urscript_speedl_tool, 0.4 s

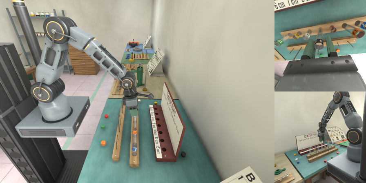R -5 447 559, 17 98 0, 1 0 -100, 34. Base. Camera 1388, 1 50 87, 100 -2 0

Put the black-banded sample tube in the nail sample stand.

speedl(in_tool([0.005, -0.004, -0.004, 0.00, 0.00, 0.00]), a=5)
rq_move(210)
set_base([0.000, 0.000, 0.000])
